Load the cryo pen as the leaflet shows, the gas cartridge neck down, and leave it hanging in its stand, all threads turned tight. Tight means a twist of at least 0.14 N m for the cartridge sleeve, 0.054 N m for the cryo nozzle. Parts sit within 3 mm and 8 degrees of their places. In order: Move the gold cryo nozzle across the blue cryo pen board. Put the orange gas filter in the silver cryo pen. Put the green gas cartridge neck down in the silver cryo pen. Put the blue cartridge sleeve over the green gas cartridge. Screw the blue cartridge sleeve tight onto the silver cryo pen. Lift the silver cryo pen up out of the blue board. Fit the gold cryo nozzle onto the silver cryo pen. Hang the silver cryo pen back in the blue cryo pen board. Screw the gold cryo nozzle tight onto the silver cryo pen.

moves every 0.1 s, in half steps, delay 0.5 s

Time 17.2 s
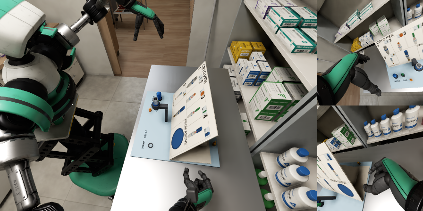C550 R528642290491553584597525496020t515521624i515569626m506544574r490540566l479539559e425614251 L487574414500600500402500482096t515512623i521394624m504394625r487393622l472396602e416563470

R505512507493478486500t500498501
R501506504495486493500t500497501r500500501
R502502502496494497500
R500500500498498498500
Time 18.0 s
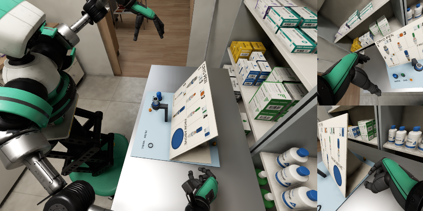C550 R531649293476569568595500533013t515527625i515566625m506544574r490540566l478539559e438616263 L487574414500600500402500482096t515512623i521394624m504394625r487393622l472396602e416563470

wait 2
Re502510509
Re503518517
Re504520519
R498502500e504520519
Re505516517
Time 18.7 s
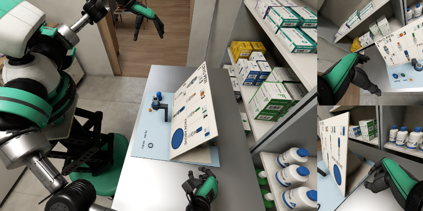C550 R531649293476570568594500533014t515527625i515567625m506544574r490540566l478539559e438616263 L487574414500600500402500482096t515512623i521394624m504394625r487393622l472396602e416563470

hold
hold
hold
hold
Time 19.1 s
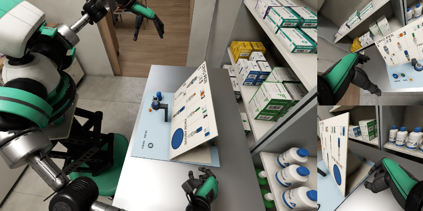C550 R531649293477570568594500533014t515527625i515567625m506544574r490540566l478539559e438620267 L487574414500600500402500482096t515512623i521394624m504394625r487393622l472396602e416563470

hold
R498498498 B500500501
R495498493500502500500 B500500503
R494500491 B500499505
R495500487500502500500 B500499506
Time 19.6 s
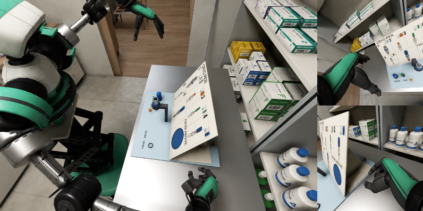C550 R531649293477570568594500533014t515527625i515567625m506544574r490540566l478539559e439621268 L487574414500600500402500482096t515512623i521394624m504394625r487393622l472396602e416563470

R493498484500502500500 B499499508
R490500479500504500500 B499499509
R488498479500504500500 B499499511
R487498475500506500500 B500499512
R486500472500506500500 B499498514
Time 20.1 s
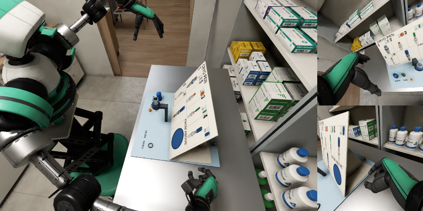C550 R531649293477570568594500533014t515527625i515567625m506544574r490540566l478539559e439621267 L486574415500600500402500481096t515512623i521394624m504394625r487393622l472396602e414563470

R485500468500506500500 B499498515
R484498465500506500500 B499498517
R481498464500508500500 B499498518
R482498462500508500500 B499497519
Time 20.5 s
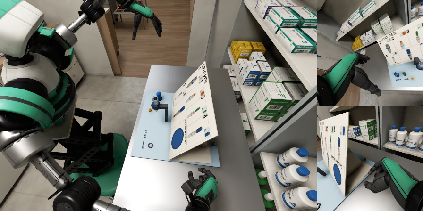C550 R531649293477570568594500533014t515527625i515567625m506544574r490540566l478539559e438622266 L484573418500600500403500478096t515512623i521394624m504394625r487393622l472396602e411563471

R481500459500508500500 B499497520
R480498456500508500500 B499497521
R477500455500508500500 B499498522
R476498454500508500500 B499498523
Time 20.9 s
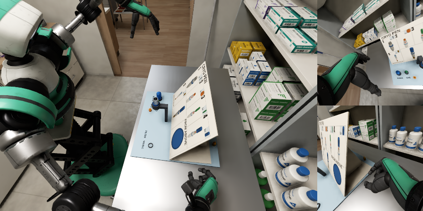C550 R531649293477570568595500533014t515527625i515567625m506544574r490540566l478539559e437623264 L481574423500600500404500473096t515512623i521394624m504394625r487393622l472396602e405563472

R476498455500510500500 B499497523
R476498452500510500500 B499497524
R475500449500510500500 B499497524
R476500449500510500500 B499497525
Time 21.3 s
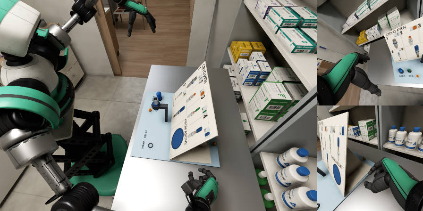C550 R531649292477570568595500533014t515527625i515567625m506544574r490540566l478539559e437624262 L477574428500600500406500467096t515512623i521394624m504394625r487393622l472396602e398563473

R474498449500510500500 B498497525
R475498451500508500500 B498497526
R474498449499508502500 B499497525
R475500449499510502500e467496476 B499497525
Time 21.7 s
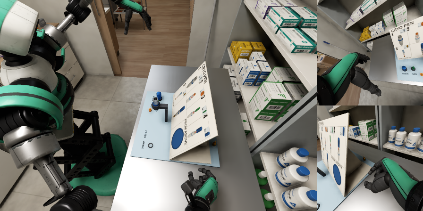C550 R531649293477570568595500532014t515527625i515567625m506544574r490540566l478539559e437624260 L472574434500600500408500461096t515512623i521394624m504394625r487393622l472396602e390563474

R476502448500510500500e465498477 B499497525
R475500451500510500500 B499497525
R475498453500510500500 B499497525
R475498452500508500500 B498497524
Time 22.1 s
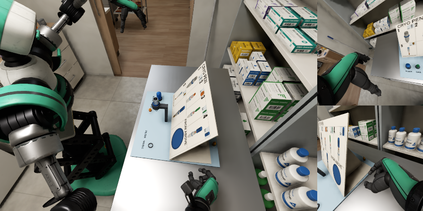C550 R531649293477570568594500533014t515527625i515567625m506544574r490540566l478539559e437624259 L465573440500600500411500454096t515512623i521394624m504394625r487393622l472396602e381563473

R476500452500508500500 B498497523
R478500454500508500500 B499497522
R479500456500508500500 B499497522
R480498459499508502500 B499497521
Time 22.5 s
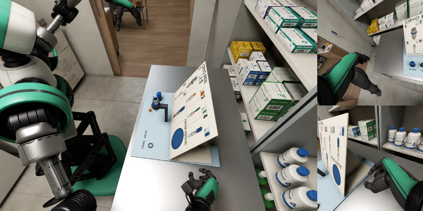C550 R531649293477570568595500532014t515527625i515567625m506544574r490540566l478539559e437624258 L459574446500600500415500447096t515512623i521394624m504394625r487393622l472396602e373563473

R480500460500508503500 B499498520
R481498463500508500500 B499498519
R483498466500506500500 B499498517
R484500469500506500500 B499498516
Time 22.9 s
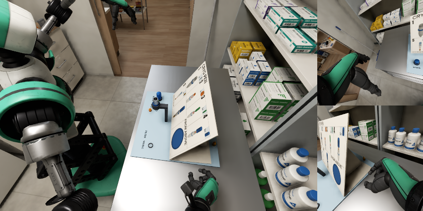C550 R531649293477570568594499533014t515527625i515567625m506544574r490540566l478539559e437626259 L453573450500600500419500442096t515512623i521394624m504394625r487393622l472396602e365563471

R486500470500506500500 B499498515
R486500473500504500500 B499498514
R487498475500504500500 B500498512
R490500478500504500500 B500499510
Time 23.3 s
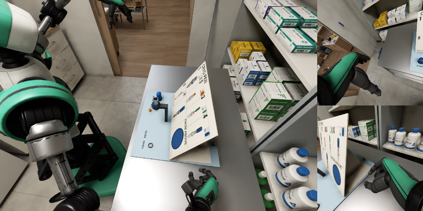C550 R531649293477570568594500533014t515527625i515567625m506544574r490540566l478539559e437627260 L448574454500600500422500437096t515512623i521394624m504394625r487393622l472396602e358563470

R492500482500504500500e488496492 B500499509
R494500486 B499499508
R494498489500502500500 B499499506
R495500490 B500500504
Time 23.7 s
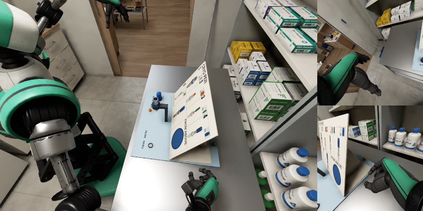C550 R531649293477570568594500533014t515527625i515567625m506544574r490540566l478539559e438628262 L444573456500600500425500434096t515512623i521394624m504394625r487393622l472396602e354563469

hold
hold
hold
hold
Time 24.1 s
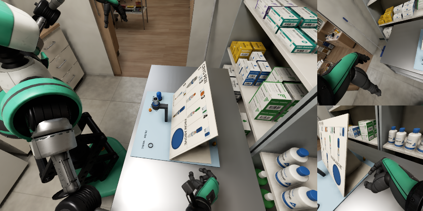C550 R532649293476570568594500533014t515527625i515567625m506544574r490540566l478539559e438628262 L441574458500600500426500432096t515512623i521394624m504394625r487393622l472396602e351563468

hold
R506502503
R514504508
R526508513
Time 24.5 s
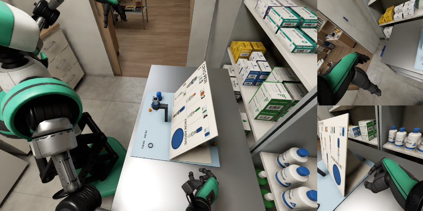C550 R532649293476570568594500533014t515527625i515567625m506544574r490540566l478539559e438628262 L441574458500600500426500432096t515512623i521394624m504394625r487393622l472396602e351563468

R536512517
R547518523
R557520530500500500500
R562522534
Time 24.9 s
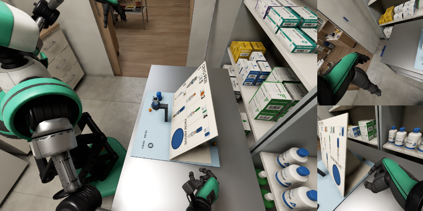C550 R533650294476569568594500533014t515527625i515567625m506544574r490540566l478539559e439628262 L441573458500600500426500432096t515512623i521394624m504394625r487393622l472396602e351563468

R560522535500500500500
R555520538
R546516541
R537514543
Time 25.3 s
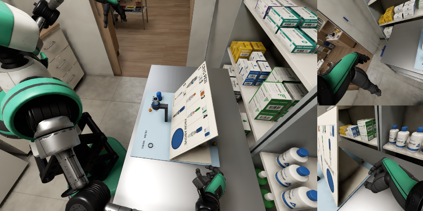C550 R542653298476569568594500534014t515527625i515567625m506544574r490540566l478539559e449626266 L441573458500600500426500432096t515512623i521394624m504394625r487393622l472396602e351563468

R530510544
R525510546
R524508547
R520508546
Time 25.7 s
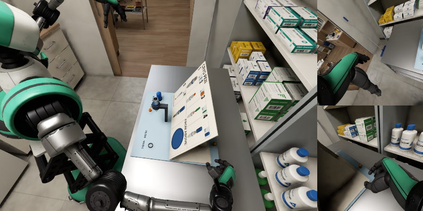C550 R554657306475569568594500534014t515527625i515567625m506544574r490540566l478539559e460622273 L441574458500600500426500432096t515512623i521394624m504394625r487393622l472396602e351563468

R518506545
R514506538500500500500
R512504531
R509504520
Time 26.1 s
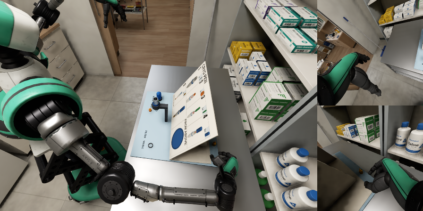C550 R560659316476569568594500534014t515527625i515567625m506544574r490540566l478539559e466622280 L441574458500600500426500432096t515512623i521394624m504394625r487393622l472396602e351563468

R507502513
hold
R500500503
hold
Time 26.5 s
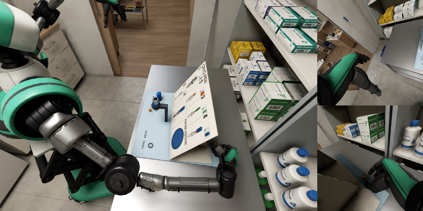C550 R563660324476569568594500534014t515527625i515567625m506544574r490540566l478539559e469623285 L441574458500600500426500432096t515512623i521394624m504394625r487393622l472396602e351563468

hold
hold
hold
hold
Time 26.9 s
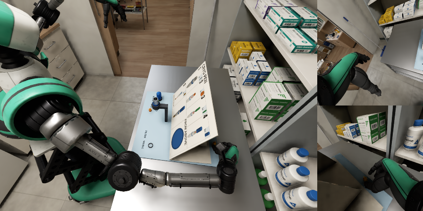C550 R564661325476570568594500534014t515527625i515567625m506544574r490540566l478539559e470622286 L441574458500600500426500432096t515512623i521394624m504394625r487393622l472396602e351563468

R500502500
R500506503
R500510506
R500514508
R499516513
R498518514
R496518516
R496514513
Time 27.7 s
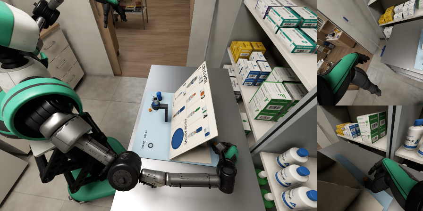C550 R564662326476569568594500534014t515527625i515567625m506544574r490540566l478539559e470623287 L441574458500600500426500432096t515512623i521394624m504394625r487393622l472396602e351563468

R497510509
R497504506
hold
R499500501
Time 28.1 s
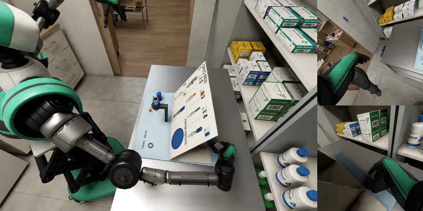C550 R564665329476569568594500534014t515527625i515567625m506544574r490540566l478539559e470624289 L441574458500600500426500432096t515512623i521394624m504394625r487393622l472396602e351563468

R500500500
hold
hold
hold
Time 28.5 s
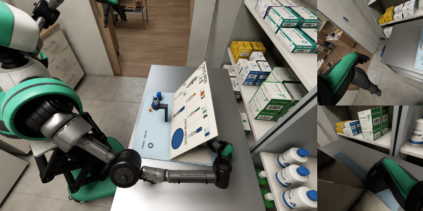C550 R563667330476569568594500534014t515527625i515567625m506544574r490540566l478539559e469625289 L441574458500600500426500432096t515512623i521394624m504394625r487393622l472396602e351563468

hold
Rt500507500i500495500
hold
Ri500495500
Rt500505500i501495500
Rt500505500i501495500
Rt500502499i500497499
Rt500507497i500493497m500500499r500500498l501500499
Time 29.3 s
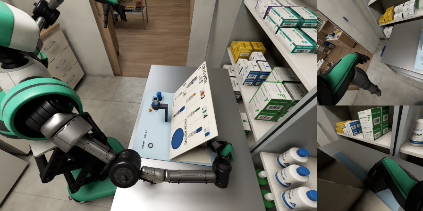C550 R563667331476569568594500534007t515531625i515563626m506544574r490540566l478539559e469625289 L441574458500600500426500432096t515512623i521394624m504394625r487393622l472396602e351563468

Rt501512496i502489496m500500497r500500497l501500497
Rt501513496i502488496
Rm500500497r500500497
Rt501512496m500500497r500500497l501500498
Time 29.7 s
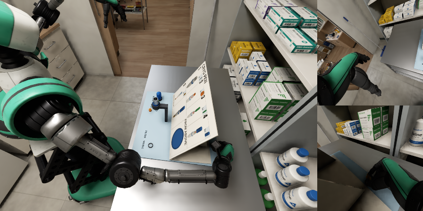C550 R563667331476569568594500534004t515534625i516561626m506544574r490540566l478539559e469625289 L441574458500600500426500432096t515512623i521394624m504394625r487393622l472396602e351563468

Rm500500497l501501498
Ri502488496m500500497r500500497l501501498
R501496499m500500497l500500498
R500494497m500500497r500501497l500500498
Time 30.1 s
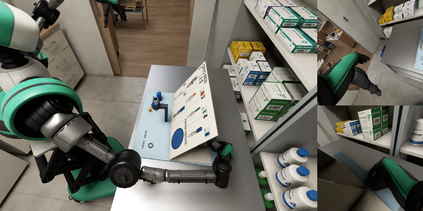C550 R563667330476569568594500534002t515535624i516560625m506544571r490540563l479539557e469625289 L441574458500600500426500432096t515512623i521394624m504394625r487393622l472396602e351563468

R501488493
R502482486t502512496m500500497r500501498l500501498
R504474476
R502470463m500501497r499501498
R493470449
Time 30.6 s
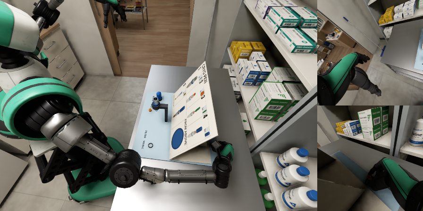C550 R563667330476569568594500534002t515535624i516560625m507544567r490540560l479540554e469625289 L441574458500600500426500432096t515512623i521394624m504394625r487393622l472396602e351563468

R485472437l500501499e488482461
R475476427
R462478423
R446484427
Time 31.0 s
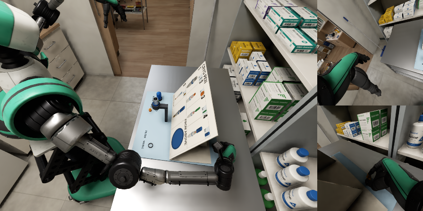C550 R564663327476570568594500534002t515535624i516560625m507544564r490541557l479541552e470623287 L441574458500600500426500432096t515512623i521394624m504394625r487393622l472396602e351563468

R432488433
R418488441
R405488455
R394490466500500500500
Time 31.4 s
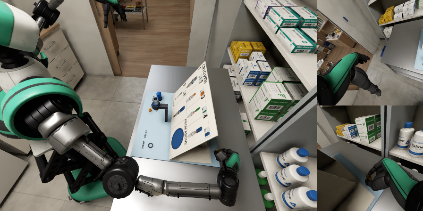C550 R560658313476570568594500533003t516535624i516560625m507545562r490542556l478542551e465621277 L441573458500600500426500432096t515512623i521394624m504394625r487393622l472396602e351563468

R389494478
R387496489
R388496499
R401498506e404516494
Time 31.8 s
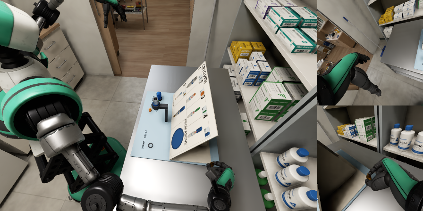C550 R545655300476570568594500534003t516535624i516560625m507545562r490542556l478542551e448625265 L441574458500600500426500432096t515512623i521394624m504394625r487393622l472396602e351563468

R417500509
R437502509
R458502507
R476502505
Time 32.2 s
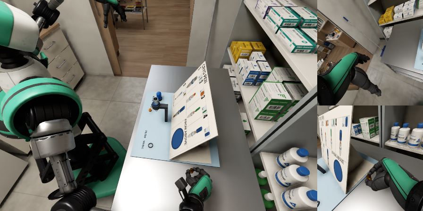C550 R522654296477570568594499533003t516535624i516560625m507545562r490542556l478542551e425632261 L441574458500600500426500432096t515512623i521394624m504394625r487393622l472396602e351563468

R489500503
hold
R500500500
hold
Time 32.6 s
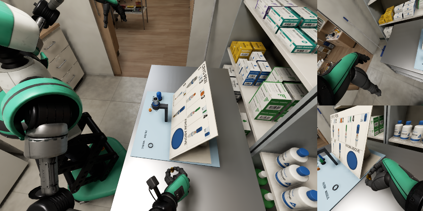C550 R506654297476570568594499533003t516535624i516560625m507545562r490542556l478542551e411634261 L441573458500600500426500432096t515512623i521394624m504394625r487393622l472396602e351563468

hold
hold
hold
hold
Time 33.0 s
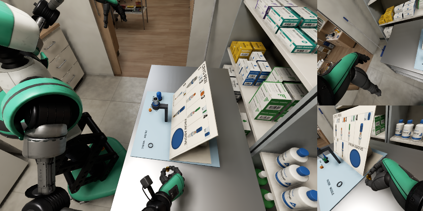C550 R504654298476569568594500534003t516535624i516560625m507545562r490542556l478542551e410634262 L441574458500600500426500432096t515512623i521394624m504394625r487393622l472396602e351563468

R501500501 B500500499
R502500504 B500500498
R503498506499498501500 B500501497
R503498508 B500501496
R505500510499498499500 B500501494
R506500511 B500501493
R508500512500496500500 B500501492
R508500515 B500501491
R511500518500496500500 B500501490
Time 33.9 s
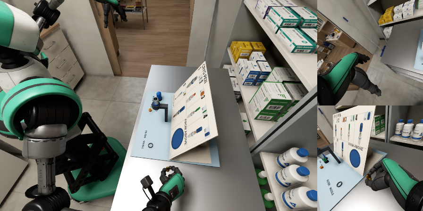C550 R504654298475569568594500534003t516535624i516560625m507545562r490542556l478542551e410634261 L442573458500600500426500433096t515512623i521394624m504394625r487393622l472396602e352563468

R511498521500496500500 B501501489
R511498521500494500500 B501501488
R512500523500494500500 B500502487
R513500524500494500500 B500502486
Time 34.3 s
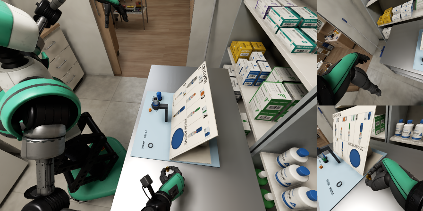C550 R504654298476570567594500534003t516535624i516560625m507545562r490542556l478542551e410634261 L444574456500600500425500434096t515512623i521394624m504394625r487393622l472396602e354563469

R512498526501496498500 B500502485
R514498527501494498500 B500502484
R516500528500494500500 B500502483
R517500531500494500500 B501502482
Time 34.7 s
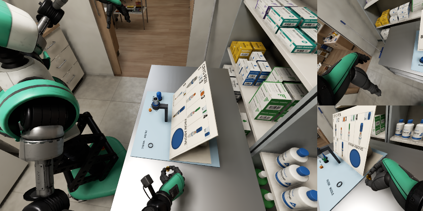C550 R504654298475570567594500534003t516535624i516560625m507545562r490542556l478542551e410634260 L447574454500600500422500437096t515512623i521394624m504394625r487393622l472396602e358563470

R519500532500492500500 B501503482
R518500533500492500500 B500503481
R517498534500492500500 B500503480
R517498536500492500500 B500502479
